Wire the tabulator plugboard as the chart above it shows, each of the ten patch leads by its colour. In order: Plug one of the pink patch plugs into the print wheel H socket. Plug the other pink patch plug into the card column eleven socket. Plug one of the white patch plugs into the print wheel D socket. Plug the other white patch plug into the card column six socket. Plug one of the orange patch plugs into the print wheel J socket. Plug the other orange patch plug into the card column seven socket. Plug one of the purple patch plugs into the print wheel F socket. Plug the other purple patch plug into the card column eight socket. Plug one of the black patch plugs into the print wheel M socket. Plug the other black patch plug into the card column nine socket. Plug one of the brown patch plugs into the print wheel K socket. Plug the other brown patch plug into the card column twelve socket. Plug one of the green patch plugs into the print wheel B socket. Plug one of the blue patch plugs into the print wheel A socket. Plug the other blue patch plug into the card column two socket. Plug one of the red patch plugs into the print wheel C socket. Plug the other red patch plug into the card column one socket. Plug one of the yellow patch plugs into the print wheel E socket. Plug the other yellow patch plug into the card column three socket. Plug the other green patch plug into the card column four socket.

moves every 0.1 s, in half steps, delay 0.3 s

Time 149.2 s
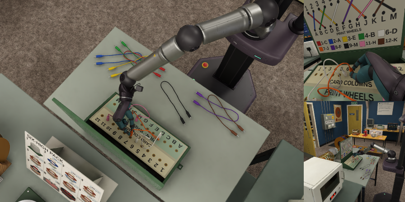C571 R474809321539556427430466437000t515537624i516558626m507545563r490543556l478542551e535734396

R498510498
Rt500510497
Rt500511496i502489496
Rt499512496i502488496
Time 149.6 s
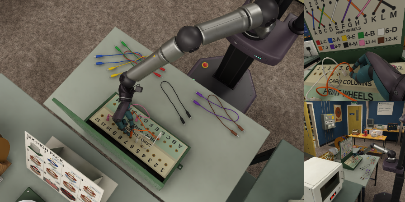C571 R474810321539556427430466437000t516537624i516558626m507545563r490543556l478542551e535736396

Ri502490496
Rt499498502i500499501m500498511r500497510l501497509
hold
R502498500t499500502i500498501
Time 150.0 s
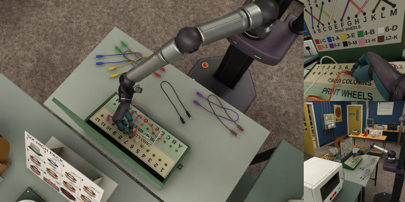C571 R474812321539556427430466437000t516542622i517553624m507545563r490543556l478542551e535737396

Rt500500501i500499500r500500502l500500502
R502490502t500498500i500503500r500500501
R504480503t500500499i500501499
R505466507t500489499i499511499
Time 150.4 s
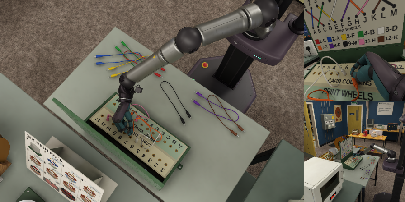C571 R474812321539556427430466437000t515540625i516553626m507543574r490540565l479539560e535737396

R509454509
R507458511i499509500
hold
R503488504
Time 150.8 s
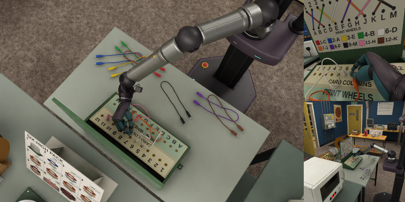C571 R474808321539556427430466437001t515535624i516559625m507543574r490540566l479539560e535733396

hold
hold
hold
R504492501501498504500
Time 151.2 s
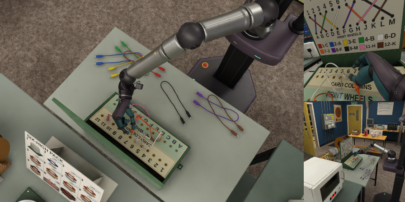C571 R474804322539556427430466437010t515529624i515564625m507543574r490540566l479539560e536729396

R504484503505494511500
R504478503509484525500
R506478503513474538500
R506478503515462554500
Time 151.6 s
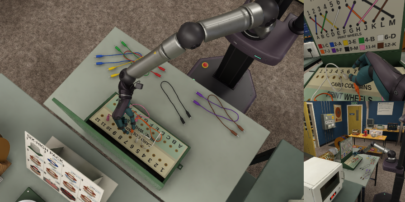C571 R475803323539557428432465436010t515529624i515564625m507543574r490540566l479539560e536728396

R508480503517454565500
R509484505516448573500
R509488505516446575500
R511492506512442576500
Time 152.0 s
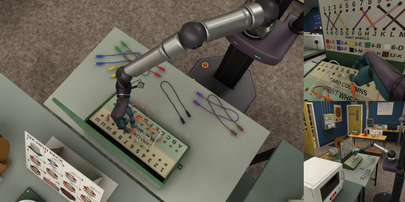C571 R475801323533572440456456422010t515529624i515564625m507543574r490540566l479539560e537727394

R511496506510440574500
R513498508506438573500
R513500508505438571500
R513502508503436571500
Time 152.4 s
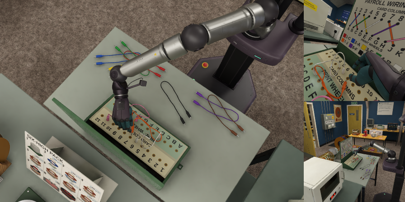C571 R476800325515588454503453412010t515529624i515564625m507543574r490540566l479539560e539727391

R511506510499434570500
R511508512497432568500
R510512513495432566500
R510514513493430564500
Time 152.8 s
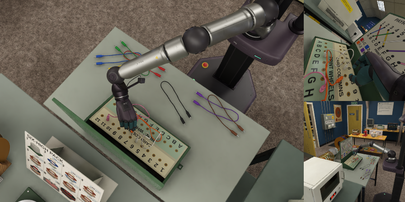C571 R477801326494590458551466421010t515529624i515564625m507543574r490540566l479539560e540727389

R508518513491428563500
R506524515490428559500
R506530515489432555500
R504538515490444543500
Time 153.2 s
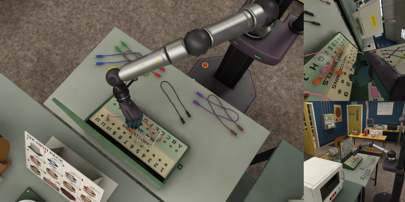C571 R477803328479584449586490449010t515529624i515564625m507543574r490540566l479539560e541728387

R504546513491456533500
R503542508495474520500
R503536506
R502520502499496504500
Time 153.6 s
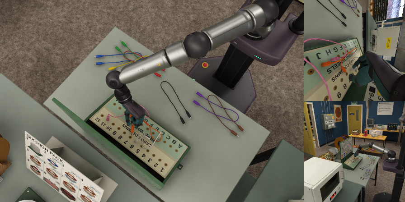C571 R478809329477575437597513481010t515529624i515564625m507543574r490540566l479539560e541732386

R502510502
hold
hold
hold
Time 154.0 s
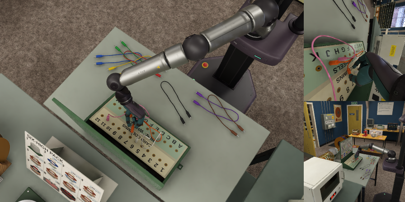C571 R478813330478573435597518486010t515529624i515564625m507543574r490540566l479539560e540735386

R502508498498500500500
R501518496
R499522496
R499518496498498502500
hold
